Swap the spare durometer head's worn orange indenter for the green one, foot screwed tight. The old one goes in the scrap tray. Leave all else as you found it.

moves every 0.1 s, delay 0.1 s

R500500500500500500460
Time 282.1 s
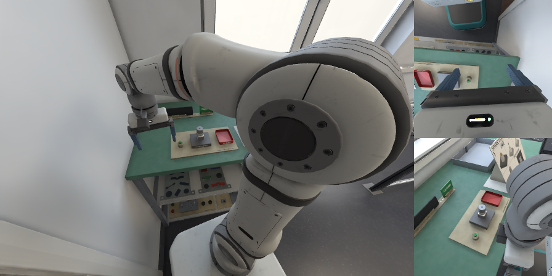C543 R455590339499600500407499464110e522517277

R502500503500508500460
R506500508500521500460
R512500518500532500460
R519500529500539500460
R525500537500545500468
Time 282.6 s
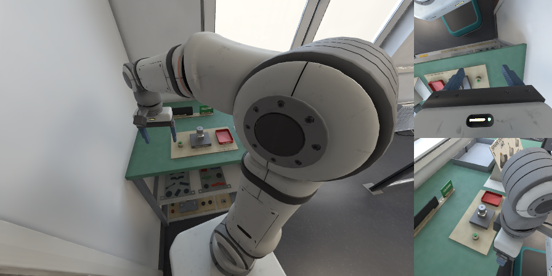C543 R460590347499600500400499506079e521517279

R528500541500550500500
R529500542500554499500
R529500543500556499500
R529500543500557499500
R529501542501558499500
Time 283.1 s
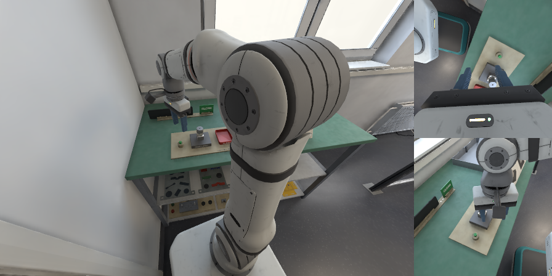C543 R475590369499600499451500587056e517518288

R528505542501557499500
R528509542501556499500
R525517538500553499500
R521524530500549499500
R514526521501544499500
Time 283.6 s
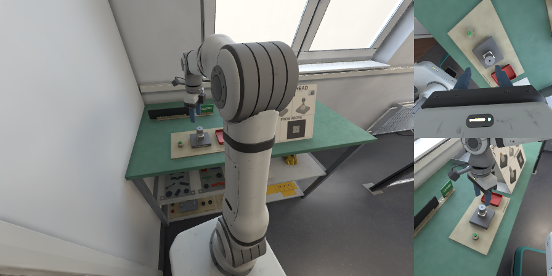C543 R487596388499600499540501592056e516520300

R508525512501539499500
R504521505501529499500
R501514501501517500500
R500507500501507500500
R500502500
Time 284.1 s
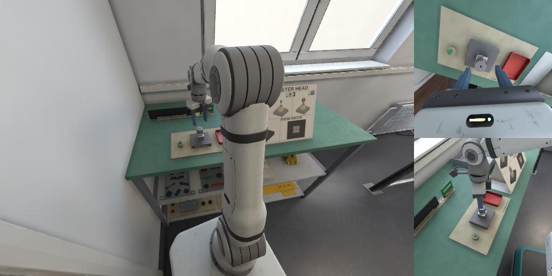C543 R490607393500600500581500558056e515522307

R500500500500500500500
hold
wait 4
R498506496500500500487
R497514493
R498521494
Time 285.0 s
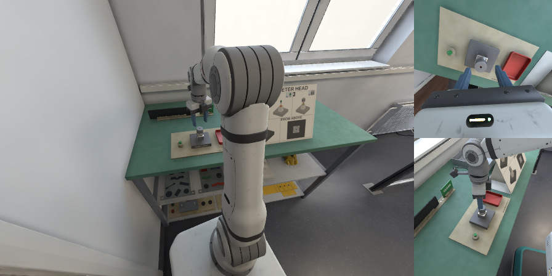C543 R490608392500600500581500558055e515522307

R500525498
R500521500
R500514500
R500506499
hold
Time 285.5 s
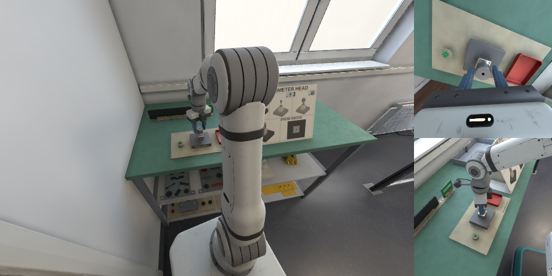C543 R490618391500600500581500558043e514523310

hold
R500500500500500500460
R500500500500500500460
R500500500500500500460
R500500500500500500460
hold
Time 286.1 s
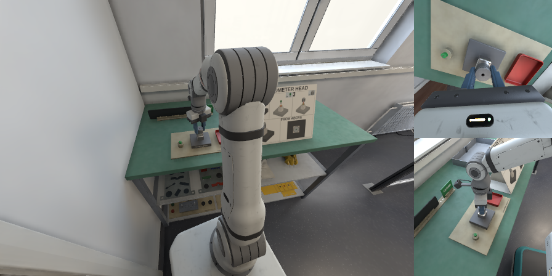C543 R490619391500600500581500558034e514523310

hold
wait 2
R500500500500494500500
R500500500500488500500
R500500500500481500500
R500500500499474500500
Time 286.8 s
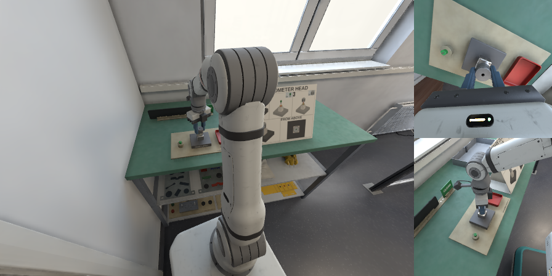C543 R490619391500600500575500567033e514523310

R500500500499467500500
R500500500500461500500
R500500500499453500500
R500500500499447500500
R500500500499444500500
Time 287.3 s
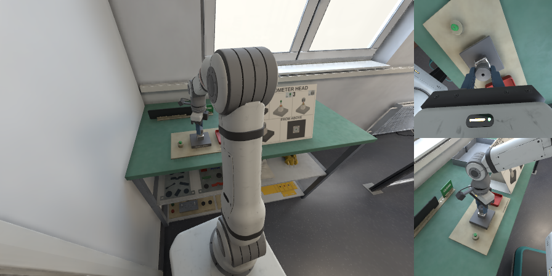C543 R490619391500600500512500599033e514523310

R500500500499444500500
R500500500499444500500
R500500499499444500500
R500500499499444500500
R500500499498444500500
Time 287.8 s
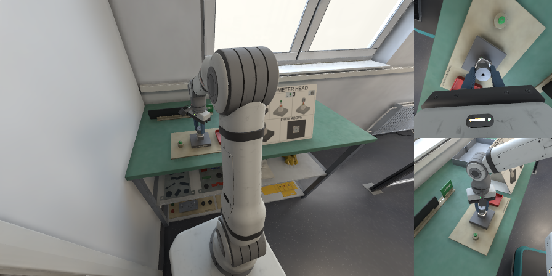C543 R490619391500600501421499561033e514523309

R500500499498444500500
R500500499499444500500
R500500500500444500500
R500500500499444500500
R500500500499444500500
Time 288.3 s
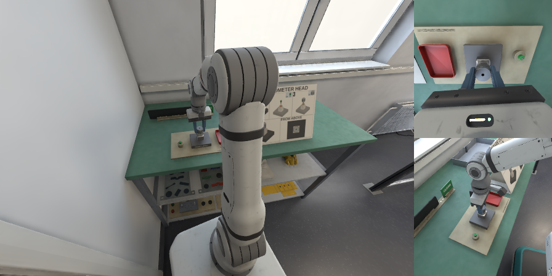C543 R490619391500600500407500463033e514523309

R500500500500444500500
R500500500500444500500
R500500500499444500500
R500500500499443500500
R500500500499443500500
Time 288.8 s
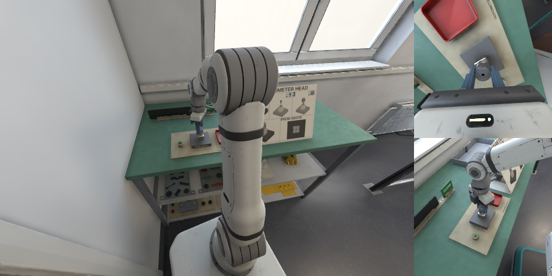C543 R490618391500600500485500401033e514523310

R500500500499444500500
R500500500499448500510
R500500500499467500507
R500500500499488500500
hold
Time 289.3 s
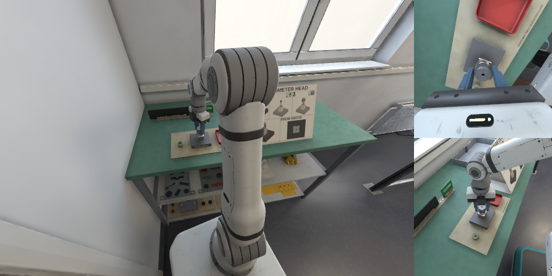C543 R490619391500600500562500422040e514523310

R500499499500503500500
R500499499500517500500
R500500500500532500500
R500500500500545500500
R500500500500553500500
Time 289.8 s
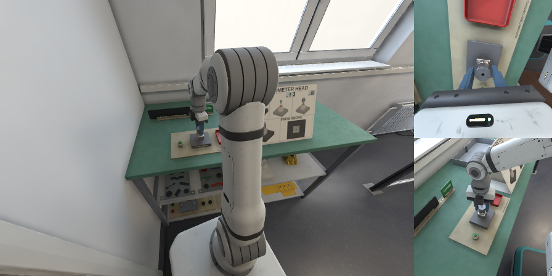C543 R490618391500600500534500406040e514523309

R500500500500556500500
R500500500500556499500
R500500500500556499500
R500499500500556500500
R501500500501556500500
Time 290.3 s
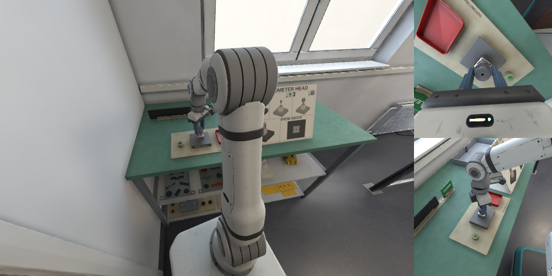C543 R490618391500600500436500423040e514523310

R501500500501556500500
R500500499500556500500
R500500500500556500500
R500500500500556500500
R500499500500556500500
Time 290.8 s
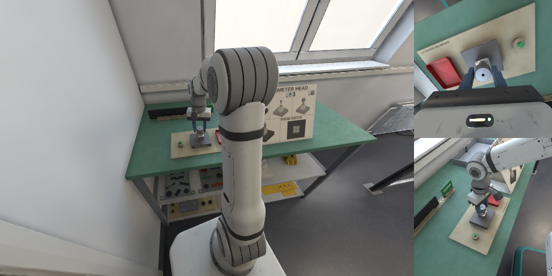C543 R490619391500600500401500516040e514523309

R500499500500556500500
R500500500500556499500
R500500500500557499500
R500500500500557500500
R500500500501556500500
